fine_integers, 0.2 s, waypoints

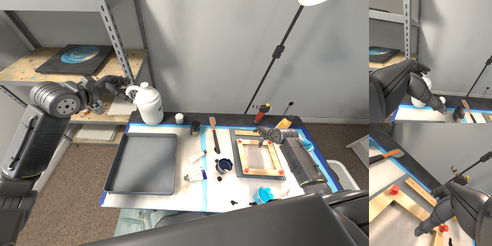R 441 -485 91, 0 0 -100, 97 -23 0, 81, tips 12 -9 104, 18 88 105, 4 88 106, -11 79 104, -24 72 92. L 536 113 439, 16 -76 -63, -99 -12 -11, 81, tips 13 10 103, 18 -89 104, 3 -89 105, -11 -90 102, -24 -88 86. Base. Head -10 53. Camera 120 -9 754, 60 -11 -79, -18 -98 0
44084,-48483,9094,-24594,-19521,-21,8060,1242,-914,10365,1778,8755,10478,367,8837,10561,-1147,7854,10409,-2352,7180,9172,53628,11345,43866,17949,-16810,9682,8060,1261,1029,10332,1775,-8898,10427,333,-8947,10526,-1057,-9014,10208,-2365,-8785,8575,0,0,0,-1807,9193

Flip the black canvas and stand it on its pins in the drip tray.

44063,-48492,8356,-24557,-19558,-25,7169,1240,-110,10433,1771,8257,10576,367,8460,10529,-1063,8302,10235,-2323,7573,9022,53642,11344,43845,17955,-16815,9665,8060,1261,1028,10332,1775,-8898,10428,333,-8947,10526,-1057,-9014,10208,-2365,-8785,8576,-13,27,4,-1799,9196
